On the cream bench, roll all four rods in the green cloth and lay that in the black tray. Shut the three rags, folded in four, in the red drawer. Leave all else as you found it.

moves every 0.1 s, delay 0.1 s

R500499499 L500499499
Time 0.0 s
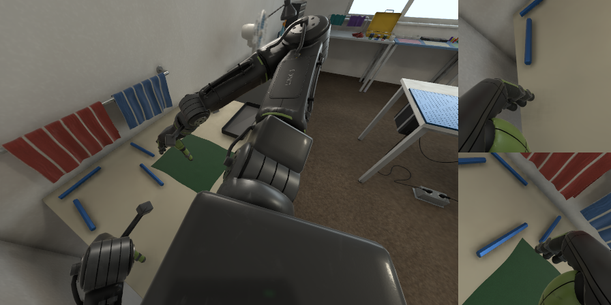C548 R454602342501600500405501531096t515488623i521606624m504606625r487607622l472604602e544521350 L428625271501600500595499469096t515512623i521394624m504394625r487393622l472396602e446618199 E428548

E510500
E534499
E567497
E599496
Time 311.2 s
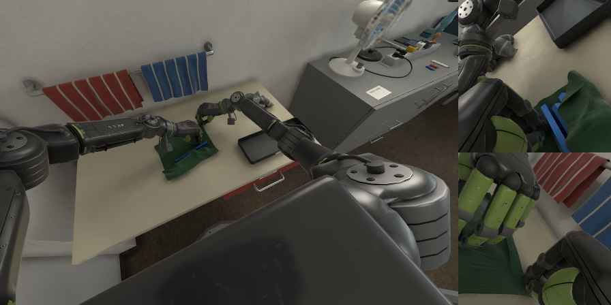C558 R468637379458591502410457504000t515548622i523552626m505547624r488547622l472548609e555597321 L468636351518598510416520450000t515456622i522448626m504451625r488449622l473447609e409552280 E474557

L505499490
L505499490500501500500
L504499490
L503499492
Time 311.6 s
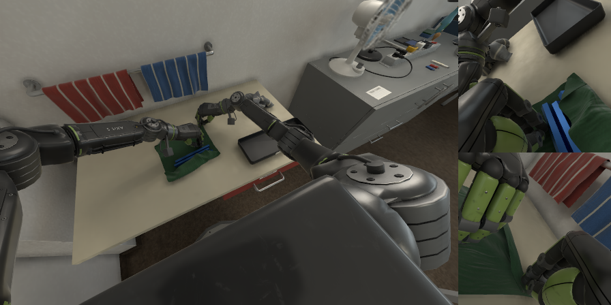C558 R468637379458591502410457504000t515548622i523552626m505547624r488547622l472548610e555597321 L470636347518598510415520451000t515456622i522448626m504451625r488449622l473447609e408551279 E474557

L502499494
L501499495500501500500
hold
hold
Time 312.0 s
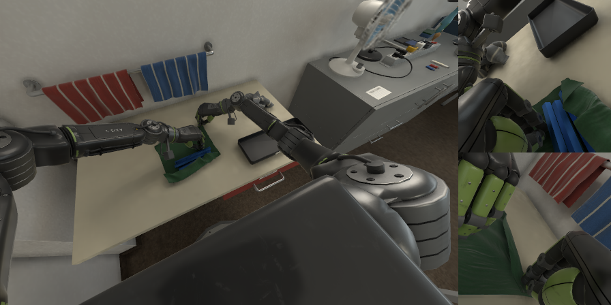C558 R468637379458591502410457504000t515548622i523552626m505547625r488547622l472548610e555597321 L471636344518598510415520452000t515456622i522448626m504451625r488449622l473447609e407550279 E474557

hold
hold
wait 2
R500493500500500499500t502511495i498490496m500499499r499503500l499503500 L499493500t500503501i500499500m500497500r500497500l499497500
R501485500500499498500t501493501i499503500m499508501r499510501l497514502 L498486502t499515502i501488502m500489501r500491501l498488501
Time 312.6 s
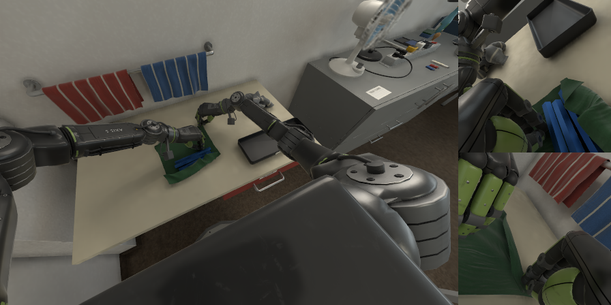C558 R468637379458591502410458504000t515548622i523552626m505547624r488547622l472548610e555597321 L471636344518598510414520452000t515456622i522448626m504451625r488449622l473447609e407550279 E474557

R501474500500497497500t500477502i498521500m499525502r499527502l498527501 L496477502t499528502i502477502m499478502r499474501l499478501
R503468497500496495500t500471503i499524500m500532501r499529500l500528500 L494472500501500499500t500529501i500476501m500477501r500472500l500475500
R509468487500493492500t499471501i499522499m500524500r501520499e513482511 L486472491500500500500i498484499m501484499r500480499
R516473475500491490500i499513499m500512499l501509499e522483508 L478476480500501501500i498490498m501488499l501490499
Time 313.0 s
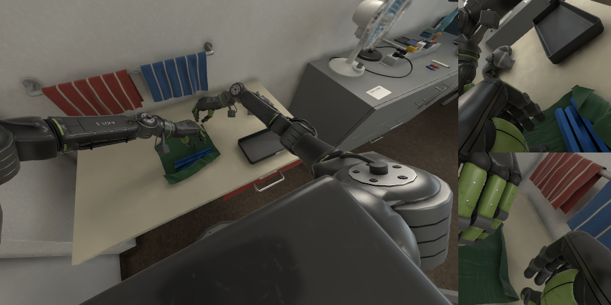C558 R469628379462593501407462501023t515530624i522568627m504568626r487570623l470572611e557593324 L469628345518598510415521452034t514479624i524428628m503432627r487428623l471427611e405543277 E474557

R521480468500491491500r501505499l502505499 L474482474500502501500t500503500i499495498l501496499
R524485464501491492500t500497500 L472488471499502501500
R526492463501490493500 L471493470498502502500t500499500
R525496463501490494500 L472497470498502502500t501499501i499501500
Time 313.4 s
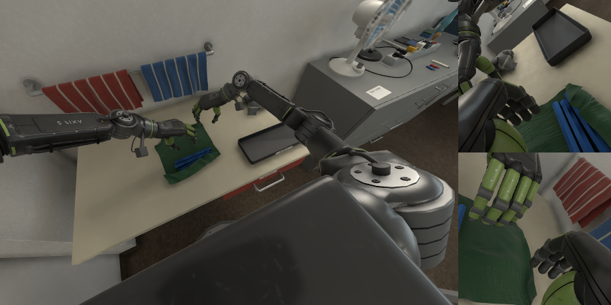C558 R478619367475597498404475488052t515513624i521580626m504580625r488580622l472582610e569588325 L458620335517598509413519454054t514488624i522419626m504420626r487419622l472418609e396534269 E474557

R523499461500490495500 L474500468498502503500
R521500460500491495500 L476503467498502504500t501499500
R518500463500492496500 L480505469498502504500
R515501468500493498500 L484506473498502503500
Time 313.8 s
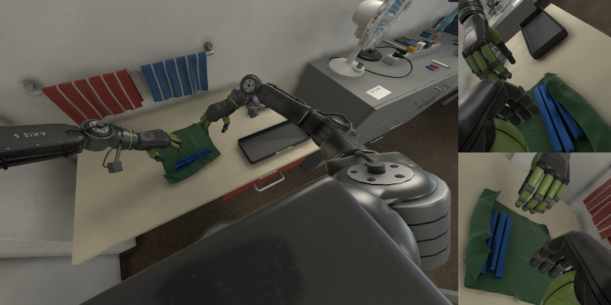C558 R489618351484599496405484474052t515513624i521580626m504580625r488581621l473583609e581586321 L447620322513599506411514456053t515487625i521420626m504420626r487419622l472417609e388530258 E474557

R511502476500494499500 L489506480498501503500
R507501483500496499500 L493505486
R503500491 L497502492
L499500497
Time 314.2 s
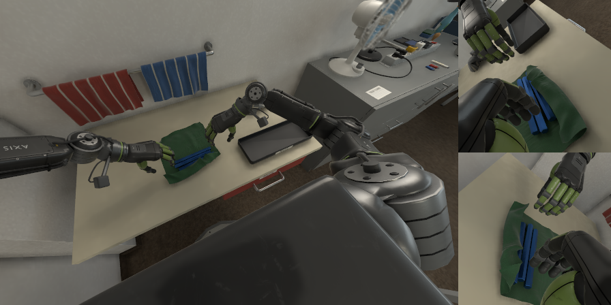C558 R494619340487599496407486466052t515513624i521580626m504580625r488581621l473583609e587586318 L441623313509600504410510457052t515486624i521420626m504420626r487419622l472417609e385528254 E474557

L500499499500500501500
L500499500
R501499499
R500499499t500504500i500496500m500496500r500496500l500496500 L500499499t500494500i500505500m500505500r500505500l500506500
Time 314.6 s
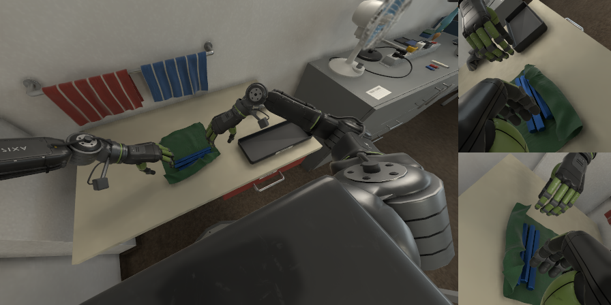C558 R494619339487599495407486466052t515513624i521581626m504580625r488581621l473583609e587586318 L441623312508600504410509457052t515486624i521420626m504420626r487419622l472417609e385527253 E474557

R497499498500499500500t501507500i500497500m500498500 L498499496501501498500t500490500
R495499497500498499500t500504500i500496500m500497500 L495499494502501496500t500495500i500505500m500505500r500505500
R491500495501498498500t501507499i500496499m500498499 L492500492503500493500t500497500i500506500m500505500r500505500l500505500
R488500494502497498500t500499500i500499500m500499500 L491500489505500490500t500497500i500506500m500505500r500505500l500505500
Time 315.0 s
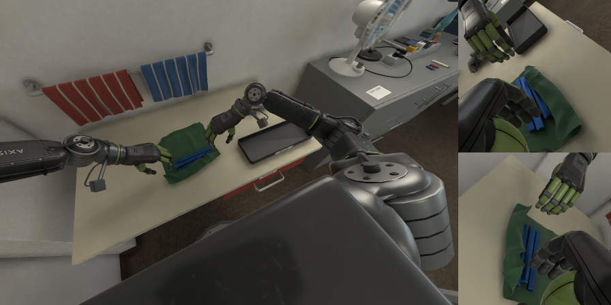C558 R493619339487599495408486464044t515518625i521577626m504577625r488577621l473579609e586586319 L440623311511599505410512458040t515479624i521425626m504425626r487424622l472423609e383529251 E474557

R485501493501496498500t500499500 L491500488506500487500i500503499m500501499
R484502492501496497500 L493500489507500486500i500502500m500502500
R484504492502497497500 L495501491507500486500t500495499i500504499m500502499r500501500
R486506493502498497500 L499502493507500485500t500499500i500501500m500502500
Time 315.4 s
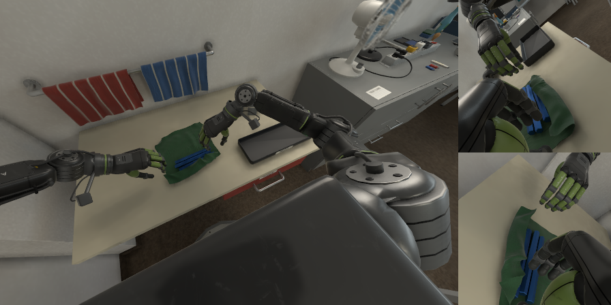C558 R488620336492600496409491459043t515518624i521576626m504576625r488577621l473579609e580588322 L437623307528595513414531460033t515477624i521430625m504428625r487429622l472428609e375542238 E474557

R488508493501499497500 L503506495507500485500t500495499i500503499
R489511493501499497500 L505509497506500487500t500502501i500498501
R492513494501500497500 L507512500504500491500
R495514496501500498500 L510514503503500495500
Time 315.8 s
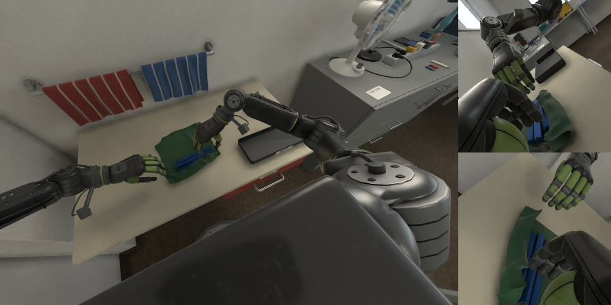C558 R482624334496600498410496457044t515518624i521576626m504576625r488577621l473579609e573590323 L439625306548585522423553464027t515473624i521432625m504430625r487429622l472428609e374557230 E474557

R498514498 L511514503
R500513499e500502499 L509511503
R501510499 L507508503500500500500
R501506500 L505506502
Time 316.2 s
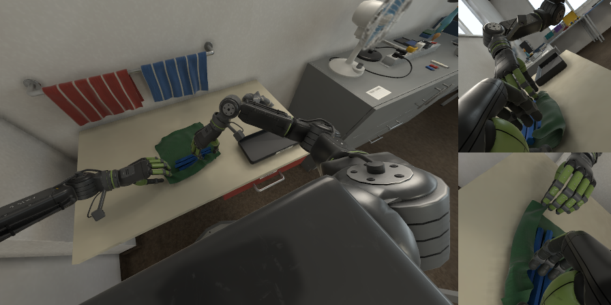C558 R480631333498600499410498457044t515518624i521576626m504576625r488577621l473579609e572591322 L443631307552582524426557465031t515476625i521430626m504430625r487429622l472428609e376563233 E474557

hold
hold
hold
hold
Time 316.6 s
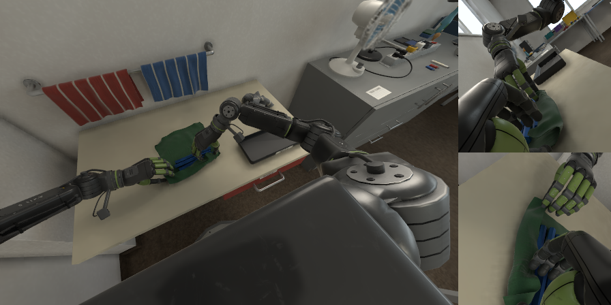C558 R480632333498600499410498457043t515518624i521576626m504576625r488577621l473579609e572592322 L444633308552582524426557465032t515476625i521430626m504430625r487429622l472428609e376565234 E474557

R501499499t500505500i500494500m500495500r500495500l500496500 L501499499t500494499i500507499m500504500r500505500l500505500
R501499498 L502499499
R501500498m500495500r500495500l500496500 Lt500494500i500507500m500504501r500505500l500505500
R501500498t500504500i500494500m500495500r500495500l500496500 L502500499i500505500m500504500r500505500l500505500
